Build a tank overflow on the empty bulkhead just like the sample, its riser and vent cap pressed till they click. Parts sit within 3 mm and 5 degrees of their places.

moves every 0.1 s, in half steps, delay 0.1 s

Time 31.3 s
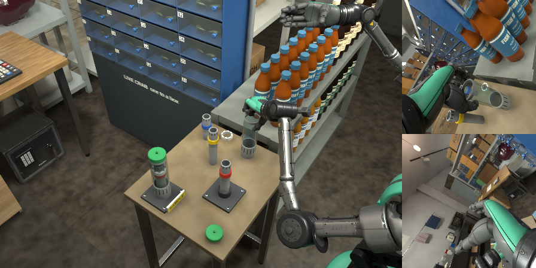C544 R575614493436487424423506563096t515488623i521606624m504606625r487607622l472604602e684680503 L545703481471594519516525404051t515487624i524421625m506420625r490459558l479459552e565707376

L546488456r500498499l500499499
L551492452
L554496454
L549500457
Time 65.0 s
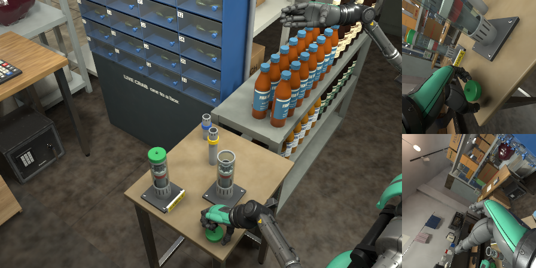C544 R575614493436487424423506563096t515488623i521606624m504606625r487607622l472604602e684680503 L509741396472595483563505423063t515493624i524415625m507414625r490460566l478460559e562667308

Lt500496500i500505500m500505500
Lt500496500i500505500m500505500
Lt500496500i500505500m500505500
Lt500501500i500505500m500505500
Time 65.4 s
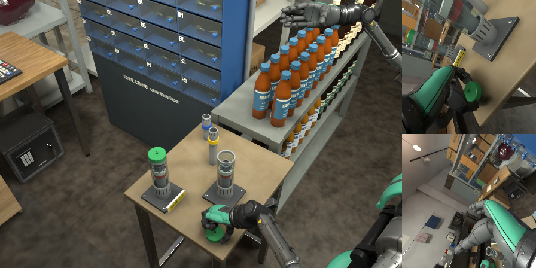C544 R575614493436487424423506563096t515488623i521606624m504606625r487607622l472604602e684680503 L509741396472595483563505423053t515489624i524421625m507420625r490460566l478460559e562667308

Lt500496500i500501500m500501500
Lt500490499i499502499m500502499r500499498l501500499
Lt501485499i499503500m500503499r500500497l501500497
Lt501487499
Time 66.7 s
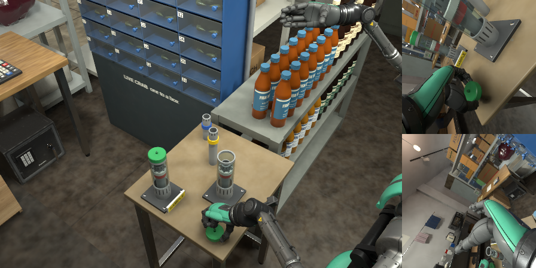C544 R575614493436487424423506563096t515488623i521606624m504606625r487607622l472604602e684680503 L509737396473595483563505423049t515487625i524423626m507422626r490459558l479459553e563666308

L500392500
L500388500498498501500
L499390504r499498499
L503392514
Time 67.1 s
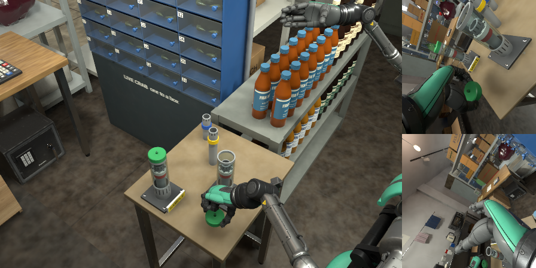C544 R575614493436487424423506563096t515488623i521606624m504606625r487607622l472604602e684680503 L509715396472595483564505423049t515487625i524423626m507422626r490458556l478458551e565661305

L507400533
L514412557e455532558
L520434580e446534581
L524456598
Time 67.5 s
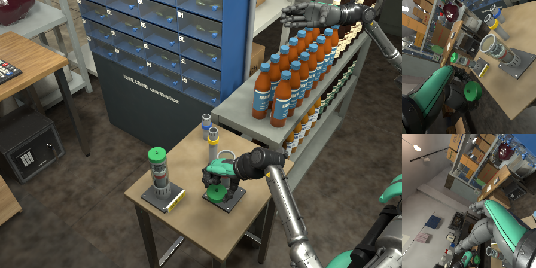C544 R575614492436487424423506563096t515488623i521606624m504606625r487607622l472604602e684680503 L511693403473595483564505423049t515487625i524423626m507422626r490457556l478458551e560664311

L528478605
L528486605
L526494593
L521502571500502500500
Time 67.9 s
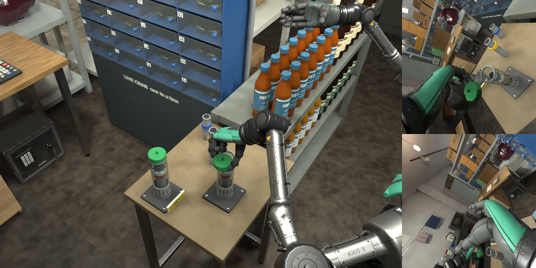C544 R575614493436487424423506563096t515488623i521606624m504606625r487607622l472604602e684680503 L516686424473595482564504423049t515487625i524423626m507422626r490457556l478458551e549671334

L513510544
L507512519
L501512504
L500510500
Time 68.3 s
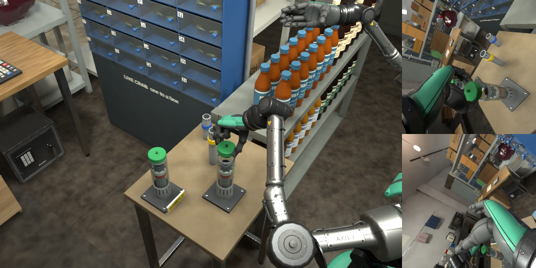C544 R575614493436487424423506563096t515488623i521606624m504606625r487607622l472604602e684680503 L519687435473595482563503423049t515487625i524423626m507422626r490457556l478458551e547673345

hold
hold
L502502499
hold
hold
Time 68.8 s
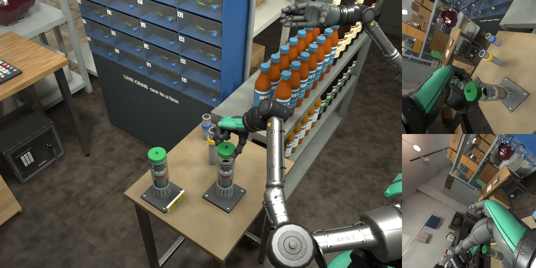C544 R575614493436487424423506563096t515488623i521606624m504606625r487607622l472604602e684680503 L519688436473595482563504423049t515487625i524423626m507422626r490457556l478458551e547673345

hold
L500506500
L500510500501500497500
L502512499
L502512499
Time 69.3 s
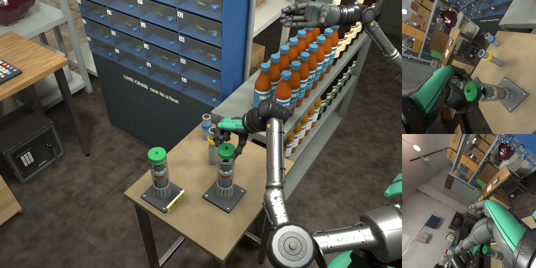C544 R575614493436487424423506563096t515488623i521606624m504606625r487607622l472604602e684680503 L519690436474595483563503423049t515487625i524423626m507422626r490457556l478458551e547673344

L500512500
L500512500
L500512500
L500512500
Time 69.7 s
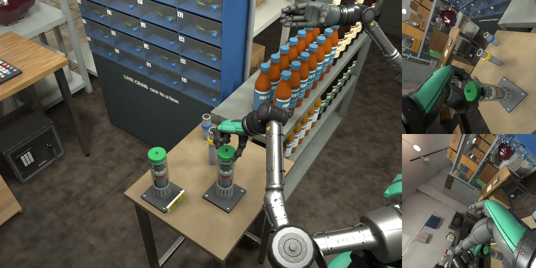C544 R575614493436487424423506563096t515488623i521606624m504606625r487607622l472604602e684680503 L519692436474595483563503423049t515487625i524423626m507422626r490457556l478458551e548674344

hold
hold
hold
L502502499t502480497i499510498m499510497r500500501l500500501
L502504499t503472494i499514497m499514496
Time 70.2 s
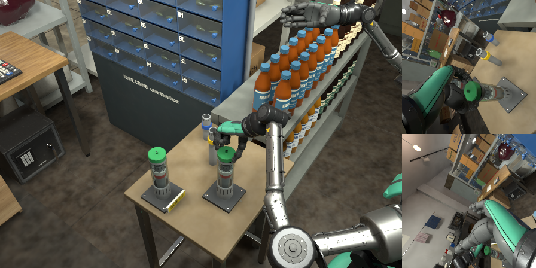C544 R575614493436487424423506563096t515488623i521606624m504606625r487607622l472604602e684680503 L519693436474595483563503423049t515487625i524423626m507422626r490457556l478458551e548675344

L500506500t503471494
L500508500t502470494i499515497m500514496l501500500
L500510500r500500499
L502512499
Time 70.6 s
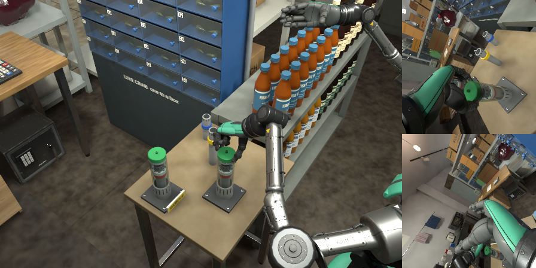C544 R575614493436487424423506563096t515488623i521606624m504606625r487607622l472604602e684680503 L519694436474595483563503423048t516487624i524424625m506423625r490457557l478458552e548675343

L501516497
L499520498
L500522500
L500522500
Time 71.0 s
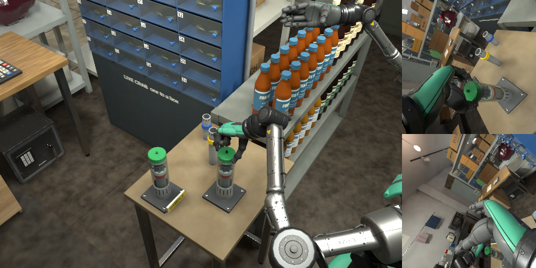C544 R575614493436487424423506563096t515488623i521606624m504606625r487607622l472604602e684680503 L519695436473595484563504423048t514486624i524424625m506423625r490457556l478458551e548675343

L499522498
hold
hold
L499514498t505471494
L499504498
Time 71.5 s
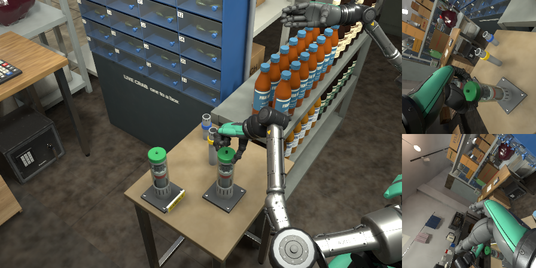C544 R575614492436487424423506563096t515488623i521606624m504606625r487607622l472604602e684680503 L519695436473595484563505423048t514486624i524424625m506423625r490457556l478458551e548675343

L499498498
L499494498
L500492500
L500490500
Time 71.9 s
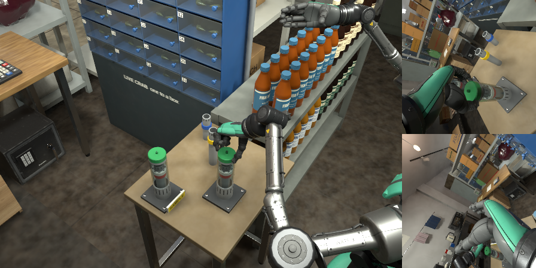C544 R575614493436487424423506563096t515488623i521606624m504606625r487607622l472604602e684680503 L519694436474595483563503423048t516487625i525424625m506423625r490457556l478458551e548675343

hold
hold
hold
L502504499
L502508499
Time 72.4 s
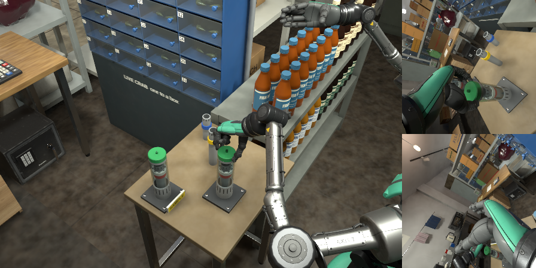C544 R575614493436487424423506563096t515488623i521606624m504606625r487607622l472604602e684680503 L519693436474595483563503423048t516487625i525424625m506423625r490457556l478458551e548675344

L500508500
L500506500t501477496i498511498m500510498
Lt500492499i499504499m500504499
Lt500501500i500499500m500499500
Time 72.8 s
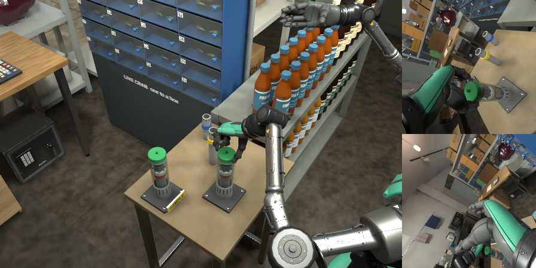C544 R575614493436487424423506563096t515488623i521606624m504606625r487607622l472604602e684680503 L519694436474595483563503423048t516487625i524424625m507423625r490457556l478458551e548675343

Lt500501500m500499500
Lt500501500i500498500m500498500
Lt500502500i500498500m500498500
Lt500505500i500493500m500494500r500501501l500501501
Lt500509500i500489500m500489500r500503503l500500503
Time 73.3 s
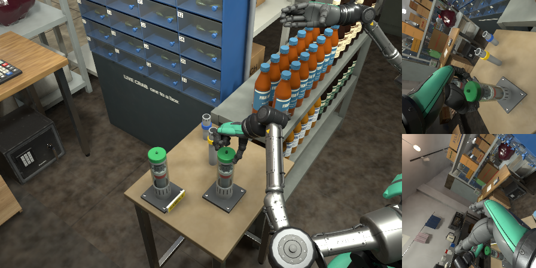C544 R575614493436487424423506563096t515488623i521606624m504606625r487607622l472604602e684680503 L519694436474595483563503423054t516490625i524421625m507420625r490457556l478458551e548675343

Lt499507500r500502506l501502505
Lt499503500i499494500l500501503
Lr500500503l501503504
Lr500500502
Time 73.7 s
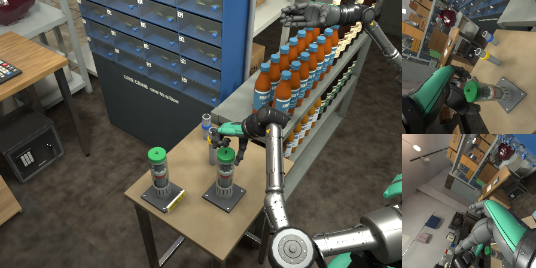C544 R575614493436487424423506563096t515488623i521606624m504606625r487607622l472604602e684680503 L519694436474595483563503423072t515497625i524410625m507410625r490460562l478460556e548675343

Lr500500502l501501503
Lr500500502
Lr500500502
Lr500500502
Ll500500501
L500498500
L499476498e498486501
L497454491
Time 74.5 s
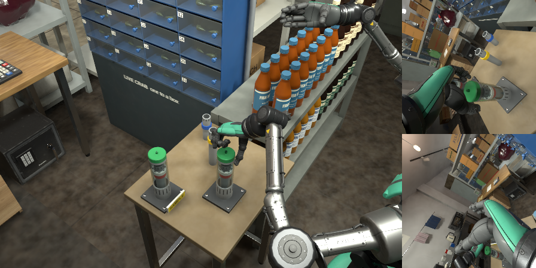C544 R575614493436487424423506563096t515488623i521606624m504606625r487607622l472604602e684680503 L519694436474595483563503423072t515497625i524410625m507409625r490460566l479461560e548675344

L482452462
L470462432
L461468414
L458472411
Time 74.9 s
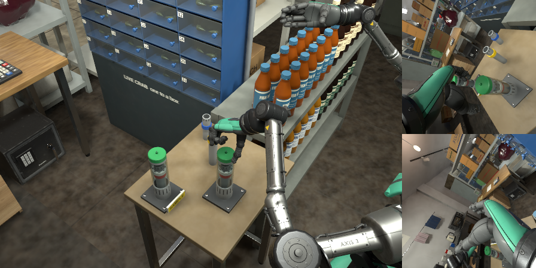C544 R575614493436487424423506563096t515488623i521606624m504606625r487607622l472604602e684680503 L516685428474595483563504423072t515497625i524410625m507409625r490460566l479461560e548671338

L461474414
L464476422
L472482440
L481488458
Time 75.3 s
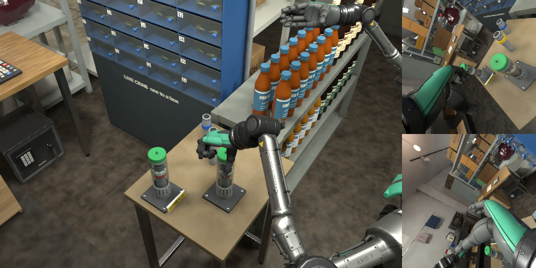C544 R575614493436487424423506563096t515488623i521606624m504606625r487607622l472604602e684680503 L507679409474595484563504422072t515497625i524410625m507409625r490460566l479461560e553667322

L490494478
hold
hold
hold
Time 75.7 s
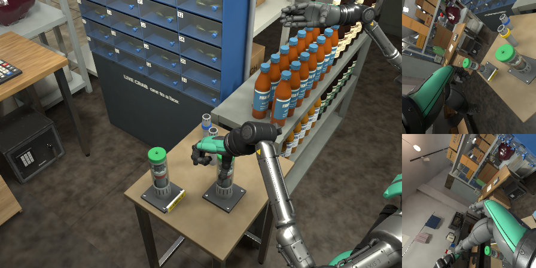C544 R575614493436487424423506563096t515488623i521606624m504606625r487607622l472604602e684680503 L505677404474595484563504422072t515497625i524410625m507409625r490460566l479461560e556665318

hold
hold
hold
hold
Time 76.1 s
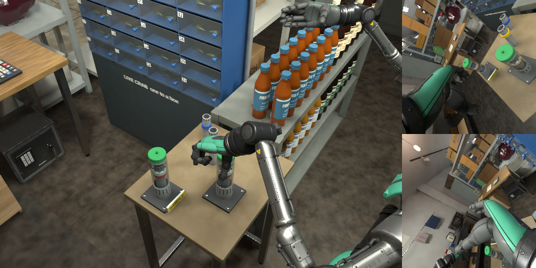C544 R575614493436487424423506563096t515488623i521606624m504606625r487607622l472604602e684680503 L505677404474595483563504423072t515497625i524410625m507409625r490460566l479461560e556665318

hold
hold
hold
hold
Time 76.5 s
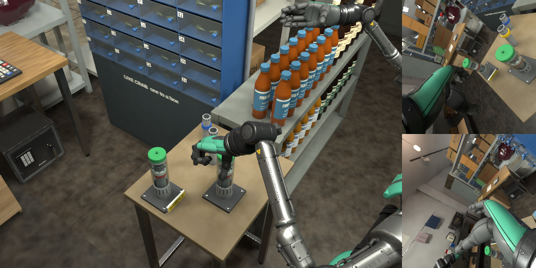C544 R575614493436487424423506563096t515488623i521606624m504606625r487607622l472604602e684680503 L505677404474595483563504423072t515497625i524410625m507409625r490460566l479461560e556665318

done
